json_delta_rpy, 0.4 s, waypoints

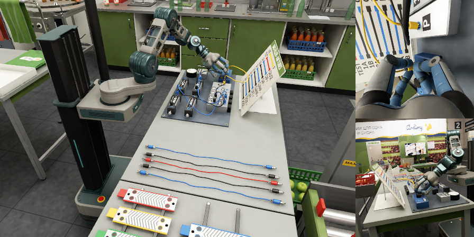R 622 356 922, 77 -18 -62, -27 79 -56, 8, tips 0 -19 156, 8 0 151, 0 8 151, -18 0 156. Base. Camera 571 -1043 1584, -14 80 -59, 99 17 -1

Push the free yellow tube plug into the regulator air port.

{"arm": {"position": {"x": 0.3, "y": 0.0, "z": -4.4}, "rotation": {"roll": -0.6, "pitch": 0.6, "yaw": 0.0}, "grip": 0.00, "thumb": {"thumb_x": 2.0, "thumb_y": 13.9, "thumb_z": -6.8}, "index": {"index_x": -11.5, "index_y": 0.0, "index_z": -7.0}, "middle": {"middle_x": 0.0, "middle_y": -10.9, "middle_z": -6.9}, "ring": {"ring_x": 21.1, "ring_y": -7.0, "ring_z": -12.5}}}
